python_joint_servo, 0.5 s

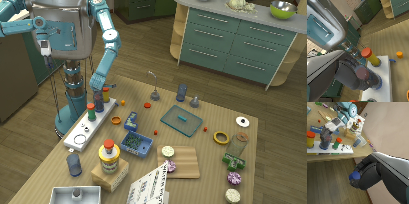R joints 84 18 -85 125 47 -95 86, 376 11 279, 0 0 -100, 96 28 0, 22, tips 15 25 124, 21 63 125, 4 62 125. L joints 81 28 -101 43 117 -102 -143, 470 289 148, 0 0 -100, 92 40 0, 61, tips 26 -8 124, 18 -85 125, 3 -83 125. Torso joints 438. Base. Camera 1531 534 1146, -72 6 -69, -1 100 9
right.servo_j([1.464, 0.310, -1.486, 2.175, 0.825, -1.664, 1.505])
right.gripper.move(0.022)
right.move_thumb(0.015, 0.025, 0.124)
right.move_index(0.021, 0.063, 0.125)
right.move_middle(0.004, 0.062, 0.125)
left.servo_j([1.418, 0.491, -1.758, 0.749, 2.048, -1.774, -2.496])
left.gripper.move(0.061)
left.move_thumb(0.026, -0.008, 0.124)
left.move_index(0.018, -0.085, 0.125)
left.move_middle(0.003, -0.083, 0.125)
torso.move(0.438)
base.move(0.000, 0.000, 0.000)

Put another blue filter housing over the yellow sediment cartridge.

right.gripper.move(0.007)
right.move_thumb(0.016, 0.040, 0.120)
right.move_index(0.021, 0.052, 0.121)
right.move_middle(0.004, 0.059, 0.124)
left.servo_j([1.372, 0.889, -1.673, 1.234, 2.203, -1.171, -1.575])
left.gripper.move(0.065)
left.move_thumb(0.015, -0.007, 0.124)
left.move_index(0.020, -0.086, 0.125)
left.move_middle(0.004, -0.087, 0.126)
